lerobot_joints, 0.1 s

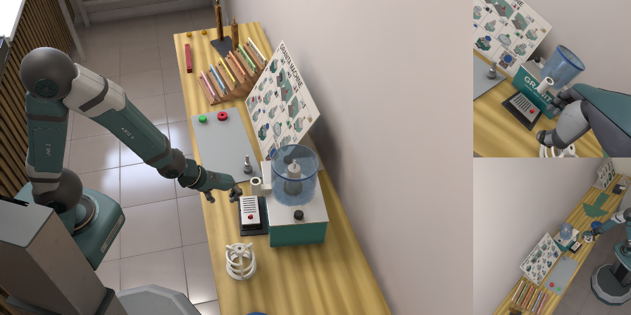R joints 60 11 145 -13 6, 275 -335 987, 6 2 -100, 43 -90 0, 41, tips 15 19 124, 24 75 125, 6 75 125. Torso joints 692. Base. Camera -386 -654 1954, 63 25 -74, 31 -95 -6
{"j1.pos": 60.0, "j2.pos": 11.2, "j3.pos": 144.6, "j4.pos": -13.1, "j5.pos": 5.9, "grip.pos": 43, "thumb_x.pos": 15.4, "thumb_y.pos": 18.8, "thumb_z.pos": 124.0, "index_x.pos": 23.8, "index_y.pos": 74.8, "index_z.pos": 125.4, "middle_x.pos": 6.2, "middle_y.pos": 74.6, "middle_z.pos": 125.1, "t1.pos": 692.2, "forward.pos": 0.0, "left.pos": 0.0, "turn_left.pos": 0.0}

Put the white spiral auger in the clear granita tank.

{"j1.pos": 69.0, "j2.pos": 14.8, "j3.pos": 143.8, "j4.pos": -16.1, "j5.pos": 9.0, "grip.pos": 43, "thumb_x.pos": 15.5, "thumb_y.pos": 18.5, "thumb_z.pos": 124.0, "index_x.pos": 23.7, "index_y.pos": 74.4, "index_z.pos": 125.4, "middle_x.pos": 6.1, "middle_y.pos": 74.6, "middle_z.pos": 125.1, "t1.pos": 692.2, "forward.pos": 0.0, "left.pos": 0.0, "turn_left.pos": 0.0}
